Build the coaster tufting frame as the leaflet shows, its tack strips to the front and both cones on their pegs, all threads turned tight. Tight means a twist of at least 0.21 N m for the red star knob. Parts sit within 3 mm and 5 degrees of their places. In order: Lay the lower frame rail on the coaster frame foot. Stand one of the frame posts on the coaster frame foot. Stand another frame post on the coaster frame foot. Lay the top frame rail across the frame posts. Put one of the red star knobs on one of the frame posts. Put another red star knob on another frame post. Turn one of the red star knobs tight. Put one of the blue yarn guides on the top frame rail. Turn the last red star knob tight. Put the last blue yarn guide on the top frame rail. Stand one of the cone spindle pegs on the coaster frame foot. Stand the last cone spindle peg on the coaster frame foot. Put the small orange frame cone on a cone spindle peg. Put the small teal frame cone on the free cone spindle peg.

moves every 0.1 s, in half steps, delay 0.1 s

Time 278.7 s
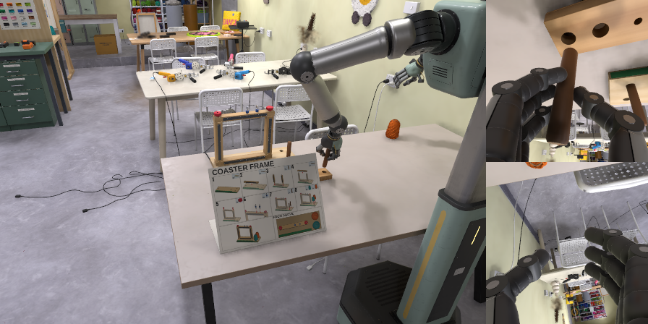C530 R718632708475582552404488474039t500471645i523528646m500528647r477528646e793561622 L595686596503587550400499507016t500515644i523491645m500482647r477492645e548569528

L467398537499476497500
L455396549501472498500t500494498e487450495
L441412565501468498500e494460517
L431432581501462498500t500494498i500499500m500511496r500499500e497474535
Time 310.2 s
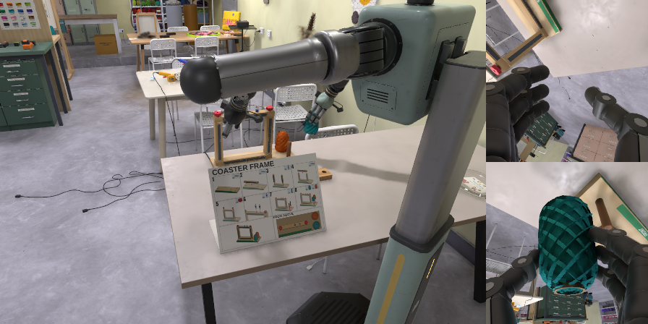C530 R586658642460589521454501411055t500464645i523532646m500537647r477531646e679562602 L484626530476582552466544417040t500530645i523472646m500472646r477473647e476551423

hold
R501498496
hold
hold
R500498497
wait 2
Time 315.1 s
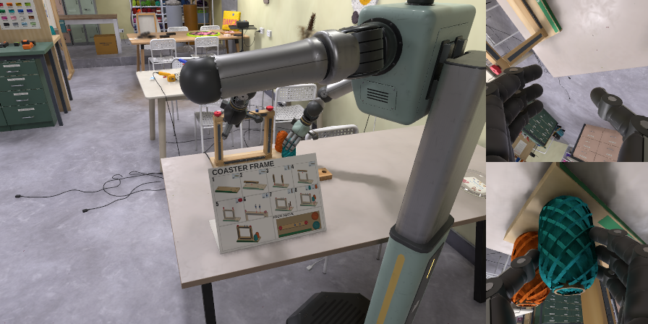C530 R558690632461590521454501411058t500462645i523533647m500538647r477532646e648584600 L484626530476582553466544417057t500538645i523463646m500463646r477463647e476551423

Rt500495500i500506500m500505500r500506500
Rt500491500i500512500m500508500r500511500
Rt500488500i500513500m500510500r500513500
Rt500491500r500511501
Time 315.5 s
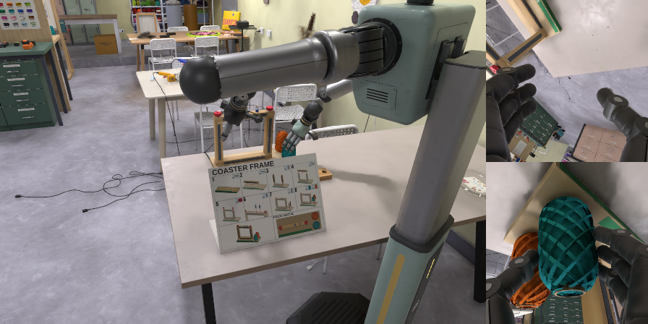C530 R558691632461590521454501411066t500459645i523538647m500542647r477537646e648584600 L483626530476582553466544417069t500544645i523458646m500457646r477457647e476551423

Rt500495500m500504499r500507500
Rm500500499r500503500
R504492499
R508482494m500499500
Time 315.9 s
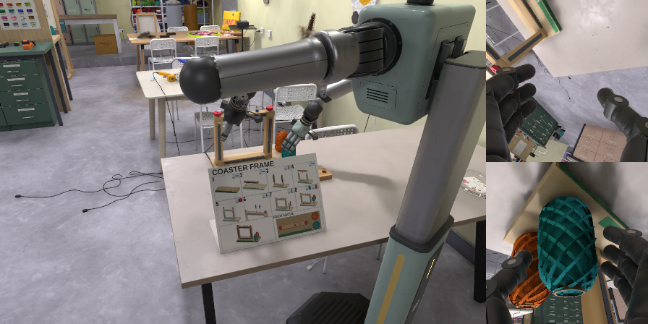C530 R558690632461590521454501411080t500451645i523547647m500549647r477548647e648584600 L483626530476582553466544417069t500544645i523458646m500457646r477457647e476551422

R516466493
R523452489
R530436484e544462516
R533420482e549454516
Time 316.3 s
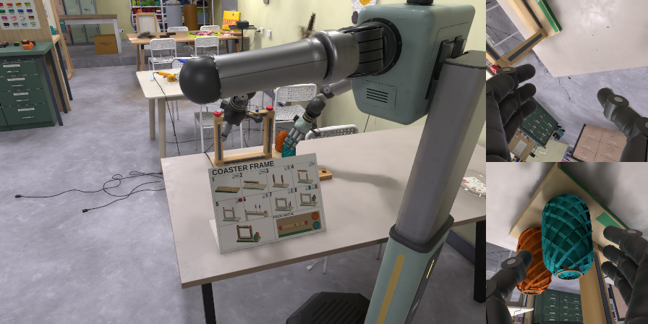C530 R561684631461590521454501411080t500451645i523548647m500548646r477548647e653580601 L483626530476582553466544417069t500544645i523458646m500457646r477457647e476551422

R535408482e554452511
R537402480500500500500e554452508
R535406482e548454506
R531414483
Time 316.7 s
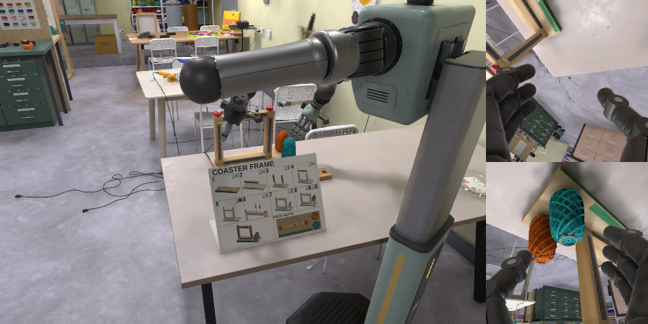C530 R568665627461589521454501411080t500451645i523548647m500548646r477548647e666570604 L484626530476582552466544417069t500544645i523458646m500457646r477457647e476551422

R523438489
R511470494
R503492497
hold
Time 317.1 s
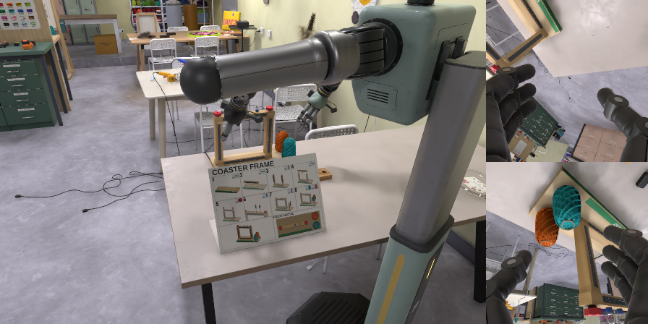C530 R573652624461589521454501411080t500451645i523548647m500548646r477548647e673563604 L484626530476582553466544417069t500544645i523458646m500457646r477457647e476551423

hold
hold
hold
L503498497
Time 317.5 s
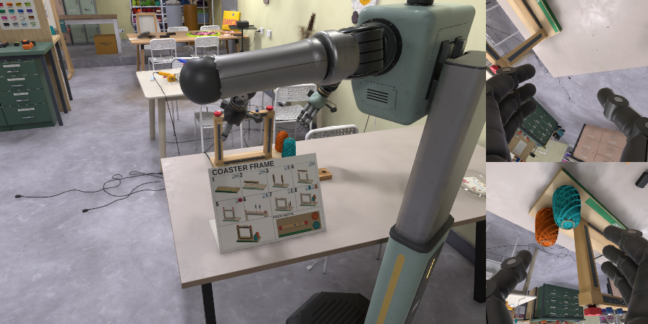C530 R573652625461590521454501411080t500451645i523548647m500548646r477548647e673563604 L484626530476582553466544417069t500544645i523458646m500457646r477457647e476551423

L503498497
hold
hold
hold
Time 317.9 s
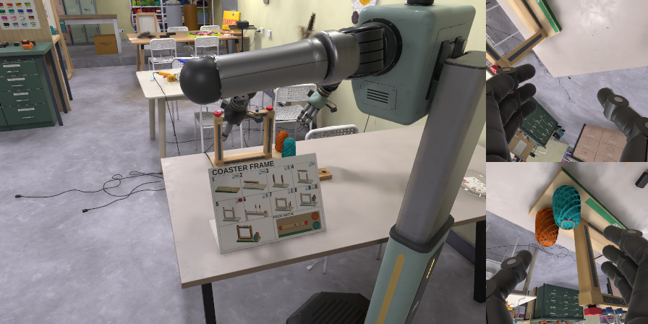C530 R573652625461590521454501411080t500451645i523548647m500548646r477548647e673563604 L484626530476582553466544417069t500544645i523458646m500457646r477457647e476551422

hold
hold
hold
hold
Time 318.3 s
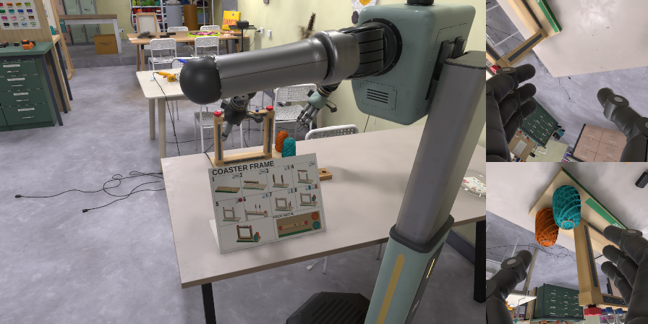C530 R573652625461590521454501411080t500451645i523548647m500548646r477548647e673563604 L484626530476582553466544417069t500544645i523458646m500457646r477457647e476551422

done
